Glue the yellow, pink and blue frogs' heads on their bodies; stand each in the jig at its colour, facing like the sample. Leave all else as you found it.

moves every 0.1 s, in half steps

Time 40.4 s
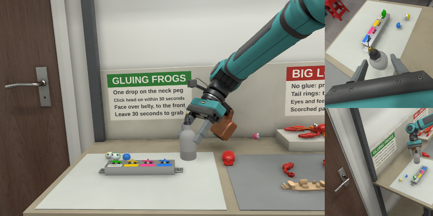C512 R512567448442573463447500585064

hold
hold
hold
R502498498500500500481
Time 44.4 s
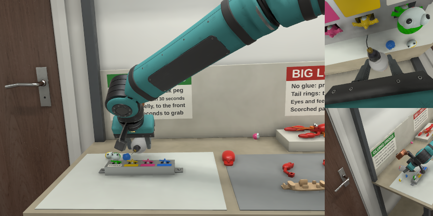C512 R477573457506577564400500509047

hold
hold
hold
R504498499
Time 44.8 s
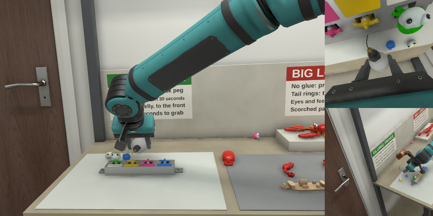C512 R477573457506577564400500510047

hold
R504496499
hold
hold
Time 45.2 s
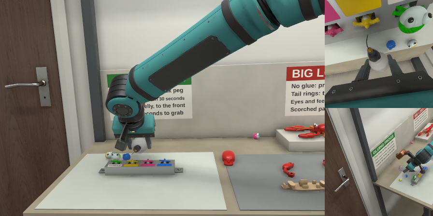C512 R478573457506577564400500510047

R504498499504500499500
R504498501508500500500
R504496501512500500500
R504492501518500499500
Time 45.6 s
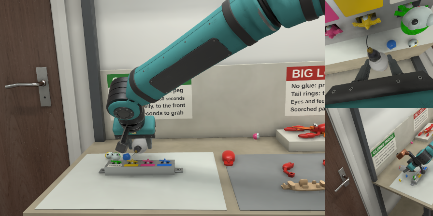C512 R478573458506574567400500510047

R504482501526500497500
R504472499532500496500
R504464497538500497500
R501462496538500497500
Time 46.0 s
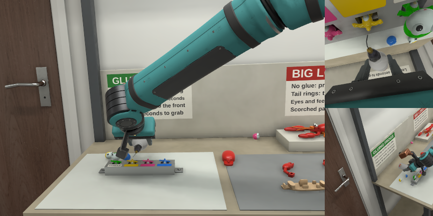C512 R478570458508564577400501510047

R501468496534500498500
R501476496524500497500
R501486496514500499500
hold
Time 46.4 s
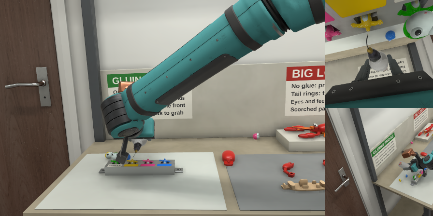C512 R478566457509551586400500510047

hold
hold
hold
hold
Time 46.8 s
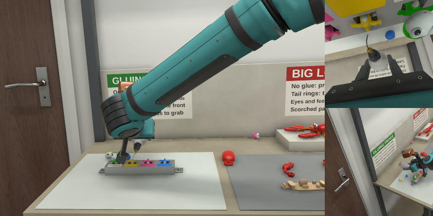C512 R478566457508550586400500510047

hold
hold
hold
hold
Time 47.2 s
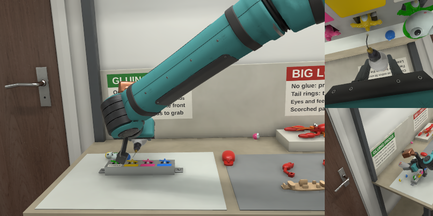C512 R478566457508550586400500510047

hold
hold
hold
hold
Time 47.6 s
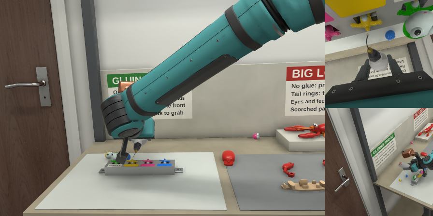C512 R478566457508550586400500510047

R502498500498500500500
R502500500496500501500
R502510502486500501500
R503520504474500503500
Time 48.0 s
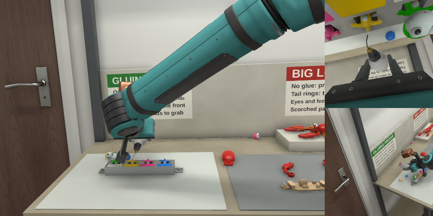C512 R478567457508554584400500510047

R503528504464500505500
R502530502460500506500
R502526498464500505500
R502518498468500504500
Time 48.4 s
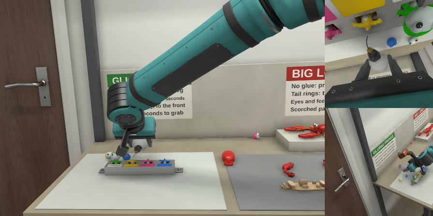C512 R478572458507570571400500510047

R501510496476500503500
R502502498482500501500
hold
R502496498
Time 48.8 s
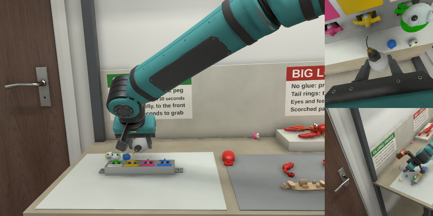C512 R478573458507576564400500510047

hold
hold
hold
hold
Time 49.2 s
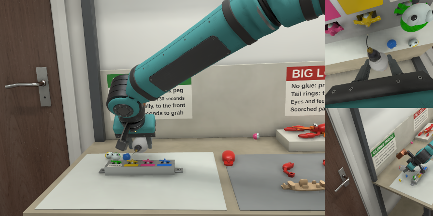C512 R478573458507577564400500510047

hold
R502492498
R506484497496502501500
R515466495486510503500
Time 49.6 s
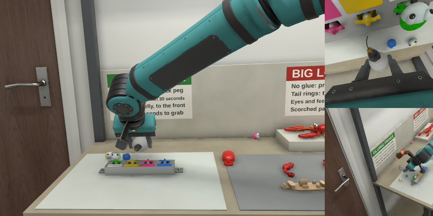C512 R478572457507577563401500510047

R527452493471518506500
R543442490453532509500
R556442485438540516500
R566450481427546522500
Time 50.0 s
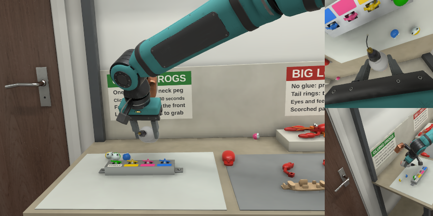C512 R485564456511591540404500527047

R569458477424548529500
R571466476425548533500
R571474476426548539500
R571480478429548542500
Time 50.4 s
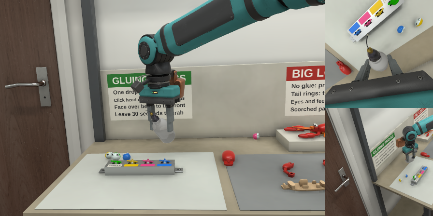C512 R495560453501600503413499549047

R572486480432550548500
R568498481437550553500
R566512481441550556500
R558524483449546554500
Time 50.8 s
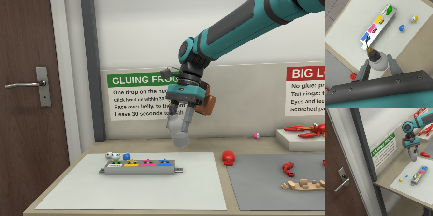C512 R506560449466589469432499573047

R550532486457540551500
R535534491470528536500
R521534494482518524500
R509530496
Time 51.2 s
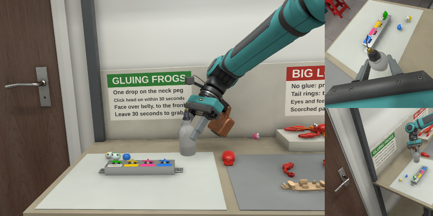C512 R512565448444574463445500583047

R504524497
R502514498500500500500
R502506500500500500521
R502502498
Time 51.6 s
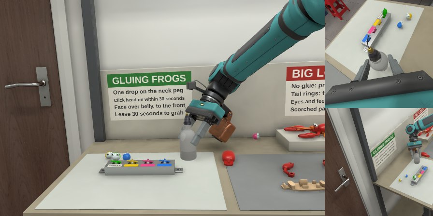C512 R512568448443573463445500584061

hold
hold
hold
hold
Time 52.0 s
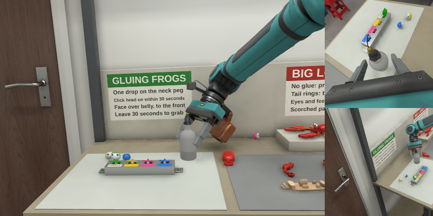C512 R512568448443573463445500584068

hold
hold
R500498498
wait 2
R502492502
R509484504
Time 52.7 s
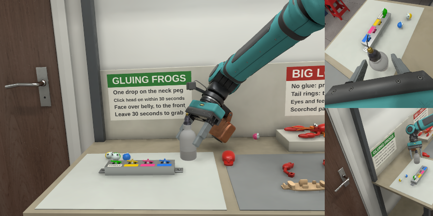C512 R512568448443573463445500584068

R518466511
R530444517502498498500
R534414518505492493500
R532390518511484486500
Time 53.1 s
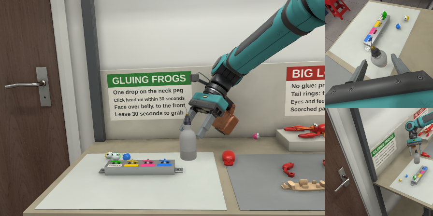C512 R516561450444574463445500583068

R523368514518474476500
R512360508523466471471
R485378505530456468500
R456410502536446465500
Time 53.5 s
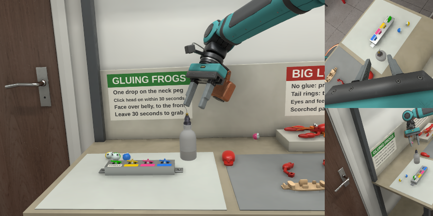C512 R518540453461585464432500573039

R421454503542436465500
R394484502547428469500
R380504501552424474500
R376514501555422477500
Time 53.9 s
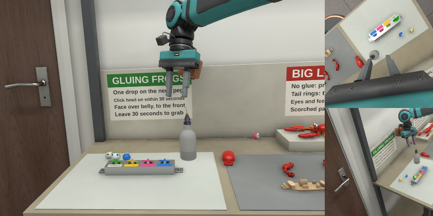C512 R504536453489597478410500543039

R376524501554424486500
R376542501549426493500
R376566501542428498500
R378588501535430501500
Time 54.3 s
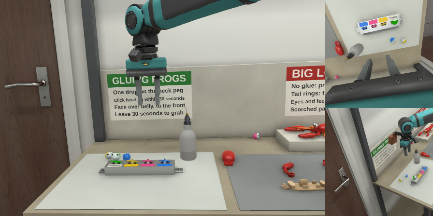C512 R484541454500600504400500502039

R380602501529432505500
R382610502526432507500
R389612503524436510500
R401606503520444510500
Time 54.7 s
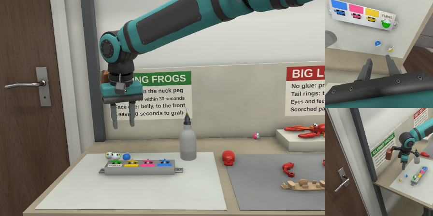C512 R464558454494598518406501465039

R425588504516458509500
R452566505510474508500
R478540504
hold
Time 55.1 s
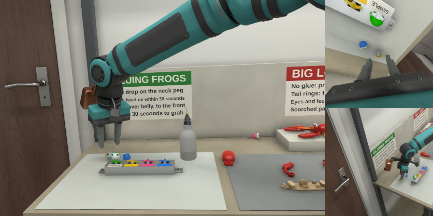C512 R454570455487596524415501448039

R500506500
hold
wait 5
R504496499
hold
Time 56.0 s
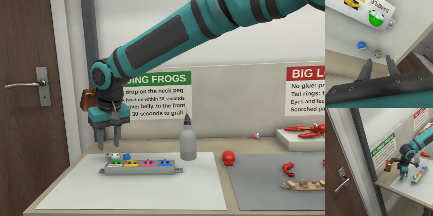C512 R454571455486596523415500448039

hold
R502500500500498500500
R502506502500496500500
R501518506500492500500
R500530508500488500500
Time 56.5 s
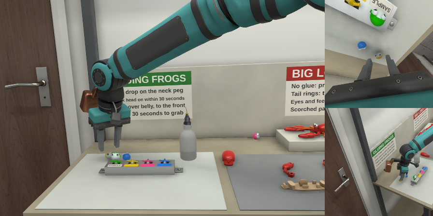C512 R454572456485596523416500446039

R498538509500488500500
R498538509
R499528506500494500500
R501518504
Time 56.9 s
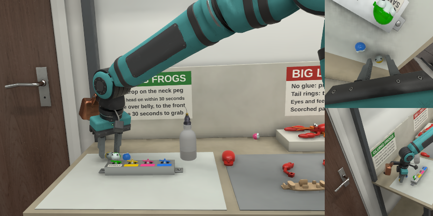C512 R453579457484596522419500442039

hold
hold
hold
R502496498500500500479
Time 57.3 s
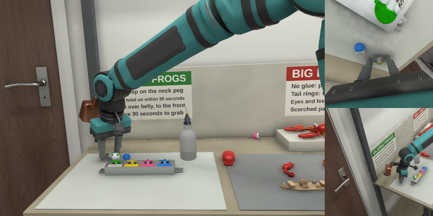C512 R453580458484596522419500441039

hold
hold
hold
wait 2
R502492500500500502504
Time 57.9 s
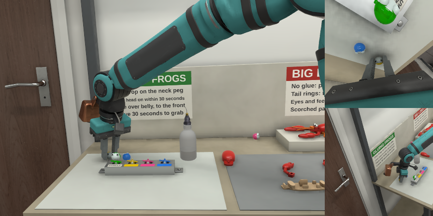C512 R453580458484596522419500441023

R504482497500502502500
R512460490500508502500
R526438479502518500500
R548424454502538500500
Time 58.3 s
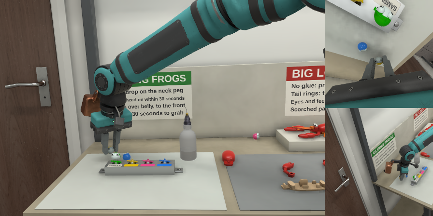C512 R455574456485596523416500446023

R566422430502556500500
R580432409502574500500
R584446398502582500500
R577478400500578498500
